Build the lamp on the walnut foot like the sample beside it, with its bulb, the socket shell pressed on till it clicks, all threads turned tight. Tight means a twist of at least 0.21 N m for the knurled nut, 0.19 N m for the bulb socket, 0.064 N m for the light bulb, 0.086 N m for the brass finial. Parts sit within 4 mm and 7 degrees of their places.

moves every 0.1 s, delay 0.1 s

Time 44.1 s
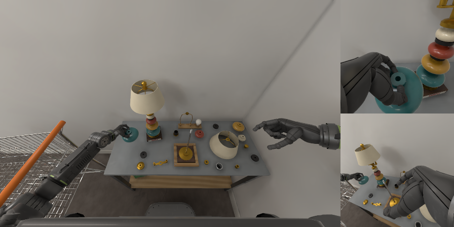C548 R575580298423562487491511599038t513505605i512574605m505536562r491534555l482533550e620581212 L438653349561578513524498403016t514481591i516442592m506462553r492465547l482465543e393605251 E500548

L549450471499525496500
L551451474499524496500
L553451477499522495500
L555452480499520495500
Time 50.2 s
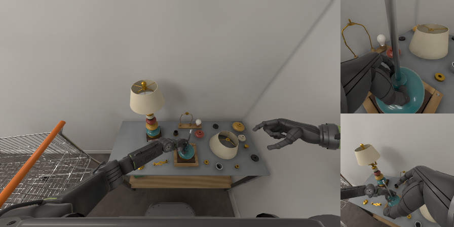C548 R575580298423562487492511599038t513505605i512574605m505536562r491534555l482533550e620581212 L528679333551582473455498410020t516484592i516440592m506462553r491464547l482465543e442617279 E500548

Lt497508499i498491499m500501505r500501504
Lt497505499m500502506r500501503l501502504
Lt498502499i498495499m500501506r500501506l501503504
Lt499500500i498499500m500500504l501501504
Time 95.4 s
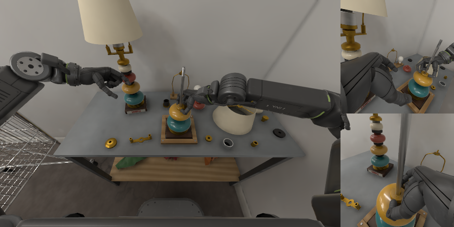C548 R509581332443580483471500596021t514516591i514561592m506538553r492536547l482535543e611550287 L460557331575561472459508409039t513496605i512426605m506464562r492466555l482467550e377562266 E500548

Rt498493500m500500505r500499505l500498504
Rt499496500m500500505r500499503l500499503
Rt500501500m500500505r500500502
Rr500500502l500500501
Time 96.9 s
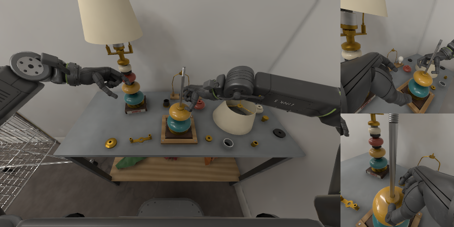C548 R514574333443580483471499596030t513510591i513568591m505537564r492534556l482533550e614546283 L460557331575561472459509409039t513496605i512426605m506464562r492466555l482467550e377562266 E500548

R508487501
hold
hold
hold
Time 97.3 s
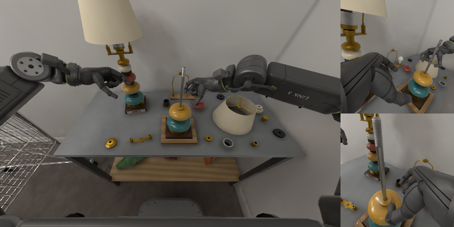C548 R517570334443580483471499596030t513510591i513568591m505537563r492534556l482533550e614545282 L460557331575561472459509409039t513496605i512426605m506464562r492466555l482467550e377562266 E500548

hold
Ri500501501
Rt501497506i499505508
Rt501490511i499513512
Rt501484511i500515510
Rt500485506i501511504
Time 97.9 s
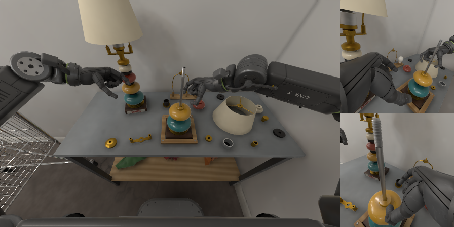C548 R517570334443580483471499596047t514500602i512582604m505537562r492534556l482533550e614545282 L460557331575561472459509409039t513496605i512426605m506464562r492466555l482467550e377562266 E500548

Rt500490501i501507500
Rt498495500
hold
hold
hold
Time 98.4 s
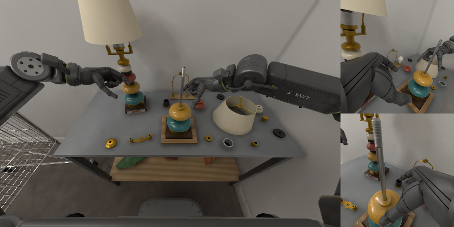C548 R517570334443580483471500596061t512489603i513589604m505537562r492534556l482533550e614545282 L460557331575561472459509409039t513496605i512426605m506464562r492466555l482467550e377562266 E500548

R510506509500509500500t500505501i500489502
R519512519500519499500t500511501
R528518529500528498500t500508501
R533520534500533498500t500506500i500495500
R534522537500535498500t500505500i499496500
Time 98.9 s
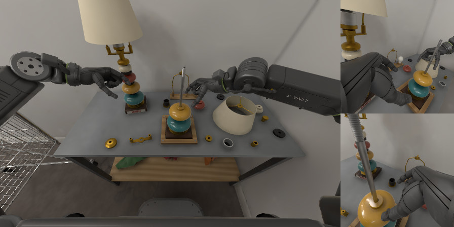C548 R522574340442581494490500599046t512499604i513579605m505537562r492534556l482533550e615546280 L460557331575561472459509409039t513496605i512426605m506464562r492466555l482467550e377562266 E500548

R535522539500536498500t500502500i500499500
R535521540500536498500t500510500i500491500m500500499r500500499l500500499
R535520541501537497500t500502500i500499500m501500500r500499500l501500500
R535520542501537497500t500510500i500491500m500500499r500500499l500500499e486505518
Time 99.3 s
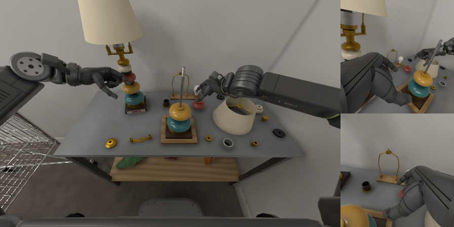C548 R535582355446582518532501595035t512506604i513571606m505537562r492534555l482533550e614549282 L460557331575561473459509409039t513496605i512426605m506464562r492466555l482467550e377562266 E500548

R535519543501537497500t500498500i500503500m500500501r500500501l500500501e484504520
R535519543501537498500t500497500e480505523
R534519542500537498500e476501525 Le500500500
R534518540500537498500e472493527
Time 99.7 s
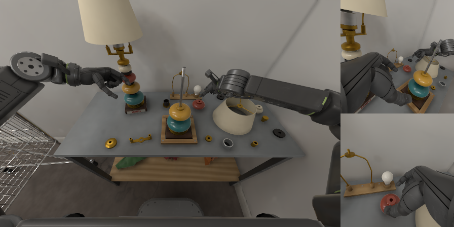C548 R545587367457583534562500578037t512506605i513573606m505537563r492534556l482533551e609550289 L460557331575561473459509409039t513496605i512426605m506464562r492466555l482467550e377562266 E500548

R533518537500537498500e468486528
R533518533500537498500r500500499l500500499e467485527
R532518529500537498500e463484527
R532518525500537499500e461485526
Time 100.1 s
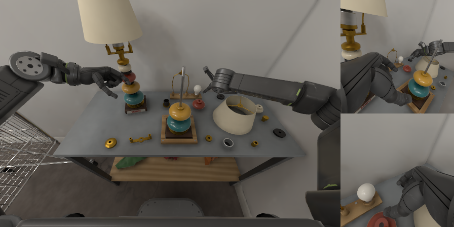C548 R556593380474584547587499548038t512504605i513574606m505537563r492534556l482533550e600546297 L460557331575561473459509409039t513496605i512426605m506464562r492466555l482467550e377561265 E500548

R531519521500537499500e459489525
R531518518500537500500e457491524
R530518514500536500500e455492522
R526515510500532500500e458495519
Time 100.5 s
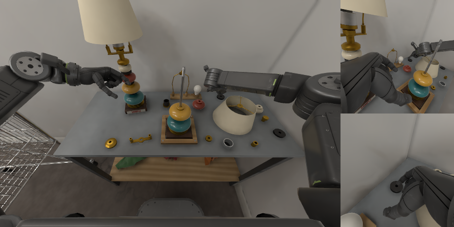C548 R566600387495585553599499511039t512504605i513574606m505537563r492534555l482533550e587542304 L460557331575561473459509409039t513496605i512426605m506464562r492466555l482467550e377562265 E500548

R521512507500526500500e463497515
R514506504501517500500
hold
hold
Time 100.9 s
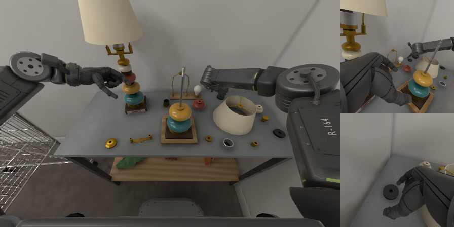C548 R573604389509585552599500484039t512504605i513574606m505537563r492534555l482533550e579542307 L460557331575561472459509409039t513496605i512426605m506464562r492466555l482467550e377562265 E500548

hold
hold
R500500499
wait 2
R512507503499500500500
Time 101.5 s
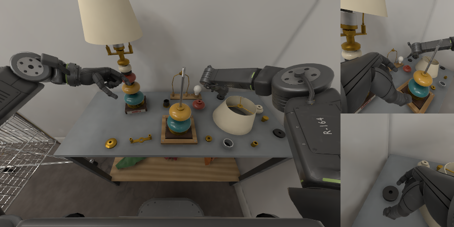C548 R573604389510584553598500483039t512504605i513574606m505537563r492534555l482533550e578542308 L460557331575561472459509409039t513496605i512426605m506464562r492466555l482467550e377562265 E500548

R522515507
R527523508
R523527507
R515527504
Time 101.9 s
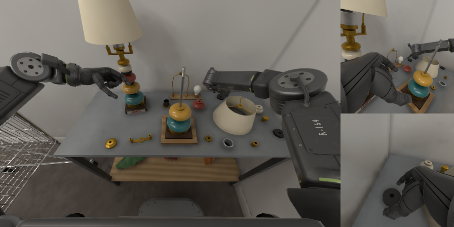C548 R580610392510585552598500483039t512504605i513574606m505537563r492534555l482533550e579546308 L460557331575561472459509409039t513496605i512426605m506464562r492466555l482467550e377562265 E500548

R508524502
R503517500
hold
hold
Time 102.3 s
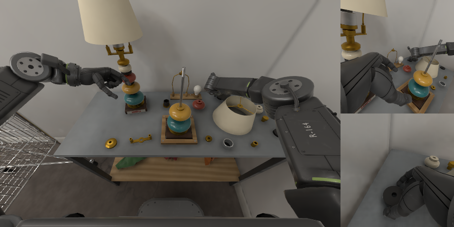C548 R582616392510585552598499483039t513504605i513574606m505537563r492534555l482533550e578550308 L460557331575561472459509409039t513496605i512426605m506464562r492466555l482467550e377562265 E500548

Rt500502500i500498500
Rt500504500i500496500
Rt499505500i500496500
Ri500496500
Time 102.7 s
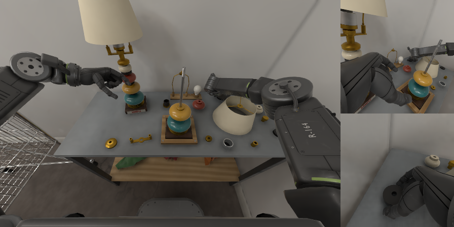C548 R582616392509585552598500483035t514506605i513571606m505537563r492534555l482533550e578551309 L460557331575561472459509409039t513496605i512426605m506464562r492466555l482467550e377562265 E500548

Rt499504500i500496500
Rt499504500i500496500
Rt499504500i500496500
Rt499505500i500495500
Ri500495500
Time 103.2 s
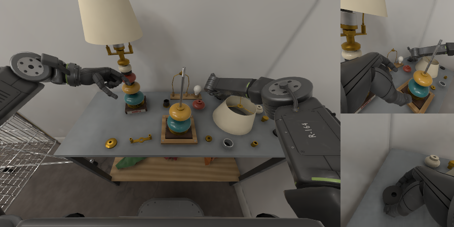C548 R582616393510585552598500483030t514509605i513566606m505537563r492534555l482533550e578551309 L460557331575561472459509409039t513496605i512426605m506464562r492466555l482467550e377562265 E500548

Rt499501500i500499500
Rt499508500i500493499m500500499
Rt500515498i501486497m500500497r500500498l501500498
R501499499t500520497i502482496
R501491499m500500497r500500497l501500498
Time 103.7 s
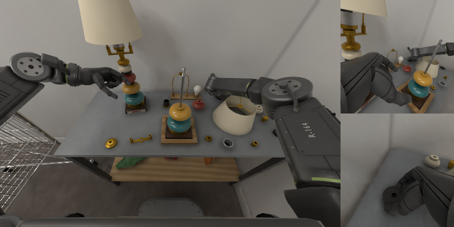C548 R582616392509585552598500483028t514510605i513564605m505537560r492534554l482533548e578551309 L460557331575561472459509409039t513496605i512426605m506464562r492466555l482467550e377562265 E500548

R501483499t500521496i502482496m500500497l500500498
R501477499r500500498
R501477499m500500497r500500498l500500498
R501483499
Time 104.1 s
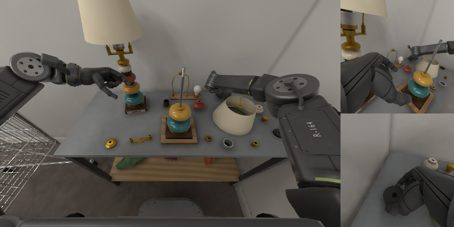C548 R582610392510585552598499483027t513511604i513564605m505537557r492534551l482533546e579547308 L460557331575561472459509409039t513496605i512426605m506464562r492466555l482467550e377562265 E500548

Rt502519497m500500497r500500498l500501498
hold
Rt502514498i501487498m500500498r500501498l500501498
Rt500509499i500492499m500501498
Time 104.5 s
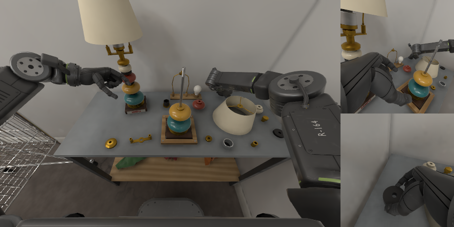C548 R582609392510585552598499483027t514511604i513564605m505537554r492534549l482534544e580546308 L460557331575561472459509409039t513496605i512426605m506464562r492466555l482467550e377562265 E500548

Rt500509499l500501499
Rm500501500r499501499
R500497499t500511499i501489499 L501497499
R500493499t500513499i501487498e497494501 L501493499e501495502
R500487499t501515498i502485497r500501499e497489501 L501488499e501490502
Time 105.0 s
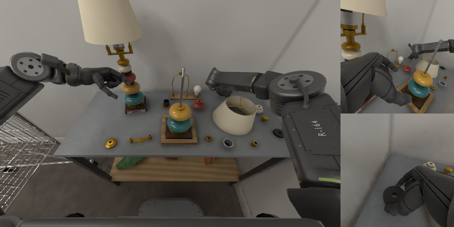C548 R582608392510585552598499483028t513511604i512565605m505538553r491535548l482535543e580546308 L460557331575561472459508409039t513496605i512426605m506464562r492466555l482467550e377561265 E500548

R500481499t501513499i502487498m500500499e497483501 L500482499e501483501
R500476498t500509499i501491499e497478501 L500477498e501477501
R501471498t500510499e498475501 L500471499e501475502
R501471498t500513498i501489498e499475500 L501470499e501476503
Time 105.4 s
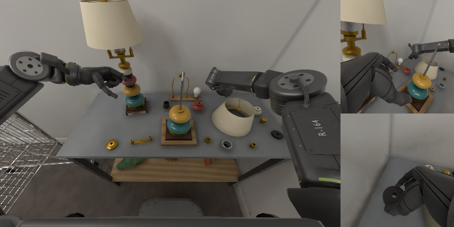C548 R582608392510585552598499483028t513510605i512565605m505538552r491536547l482535543e579545308 L460556331575561472459509409039t513496605i512426605m506464562r492466555l482467550e377561265 E500548

R501473499i501487498e499478501 L501472499e502479504
R500473499t501514498e498477501 L501473499e502476503
R500473499t501515498i502485497e498476501 L501473499e501475502
R500475499t501516498e498477501 L500475499e501476501
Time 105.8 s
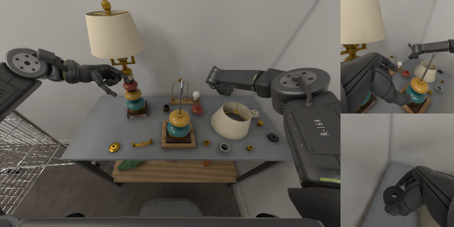C548 R582607392510585552598499483028t513511604i512565605m505538552r491536547l482535543e580543307 L460555331574561472459508409039t513496605i512426605m506464562r492466555l482467550e377560266 E500548

R501473499t500510499i501490499e498475501 L500473499e501474501
R501471499t500511499e498474501 L500472499e501473501
R501471499t500512499i501488498e498473501 L501471499e501472501
R501470498t501513499i502487498e498473501 L501470498e501471501
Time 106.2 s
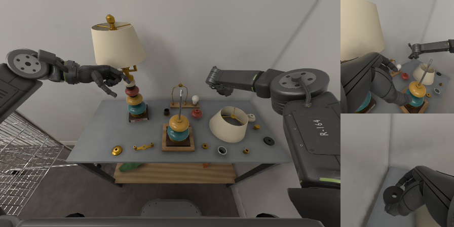C548 R582607393510585552598499483028t513511604i512565605m505538552r491536547l482535543e580543307 L460555331575561472459508409039t513496605i512426605m506464562r492466555l482467550e377560266 E500548

R500471498t500510499i501490498e498474501 L501471498e501472502
R500474498t500509499i501491499e498476501 L501473499e501475502
R500474499t501510499i501490499e497477501 L501474499e501475501
R501474499t501511499i501489499e497476501 L500474499e502475502
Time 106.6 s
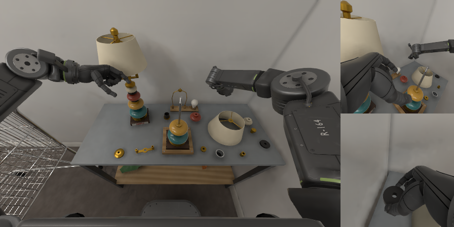C548 R582607392510585552598499483028t513511605i512565605m505538552r491536547l482535543e580543307 L460555331575561473459509409039t513496605i512426605m506464562r492466555l482467550e377560266 E500548

R501473499t501512499i501488498e498476501 L500474499e501474501
R501472498t500513499i501487498e498475501 L500472498e502474502
R500472498t500510499i501490498e498475501 L501472499e501474502
R500474498t500509499i501491499e497476501 L501474499e502475502
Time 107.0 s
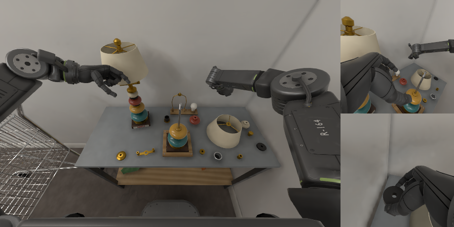C548 R582607392510585552598499483028t513511605i512565605m505538552r491536547l482535543e580543307 L460555331575561472459508409039t513496605i512426605m506464562r492466555l482467550e377560266 E500548

R500473499m500500501e497476501 L501473499e501475502
R501475499t501510499i501490499e497478501 L501475499e501476501
R501477499t501511499e498480501 L501477498e501478501
R501475499t501512499i502488498e498478501 L501475498e501477502
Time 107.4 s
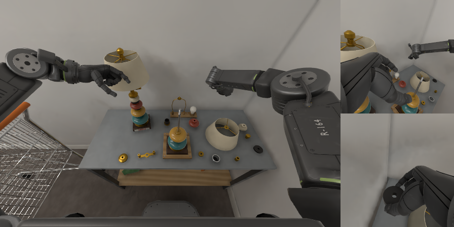C548 R582606392510585552598499483028t513511605i512565606m505538553r491536547l482535543e580543307 L460554331575561472459509409039t513496605i512426605m506464562r492466555l482467550e377560266 E500548

R501475498t501513499i502487498m500500499e498478501 L500475498e502477501
R501472498t500514498i501486497e497475501 L500473499e502474501
R500472498t501516498i501485497e497475501 L500473499e502474501
R500470499t501518497i501483497e497473501 L501470499e501472502
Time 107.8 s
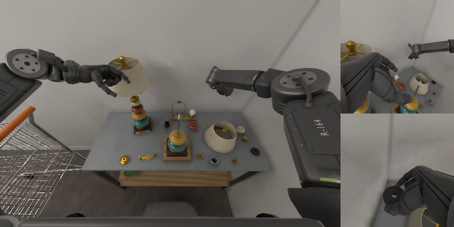C548 R582607392510585552598499483028t513511605i513564605m505538552r491536547l482535543e580543307 L460555331575561472459508409039t513496605i512426605m506464562r492466555l482467550e377560266 E500548

R500471499t501515498i502486498e497475501 L501471499e501473502
R501474499t501509499i501492499e497477501 L501474499e501476502
R501477498e498480501 L501477499e501478501
R501479498m500500501e497481502 L501479498e501478500
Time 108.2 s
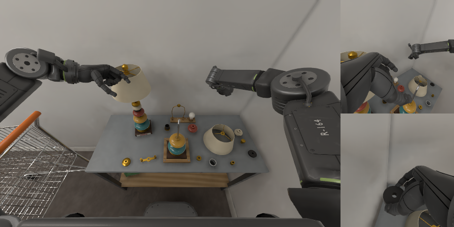C548 R582606392510585552598499483028t513511605i513565606m505538552r491536547l482535543e580543307 L460554331575561473459509409039t513496605i512426605m506464562r492466555l482467550e377560266 E500548

R501483498t500510499i501490499e497482502 L501483498e500479499
R501487498t500512499i501488498e496487502 L500487498e501485499
Rt500514498i501485497 Le501491501
Rt501516498i502484497
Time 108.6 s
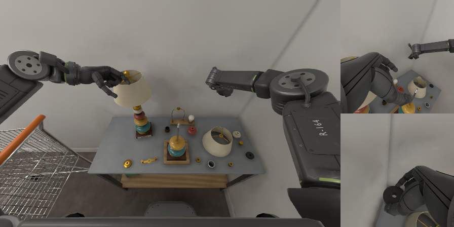C548 R582608392510585552598499483028t513511605i513565605m505538553r491536547l482535543e579545307 L460557331575561473460509409039t513496605i512426605m506464562r492466555l482467550e377561265 E500548

Rt501513498i502488498m500500499
Rt500509499i501492499 L501499499
Ri500491499
Rt501511499i501489498
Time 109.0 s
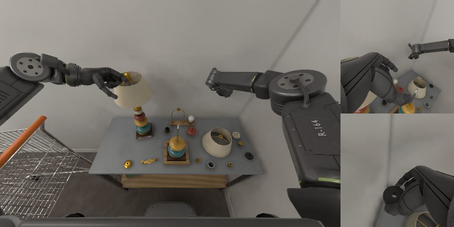C548 R582609392510585552598499483028t513511605i513565605m505538552r491536547l482535543e580545307 L460557331575561472459508409039t513496605i512426605m506464562r492466555l482467550e377562265 E500548

Rt501513499i501487498
R498499497500497500500t501515498i501485497
R489501491500488500500t501518497i501483497
R479502483500478501500t501519497i502482496
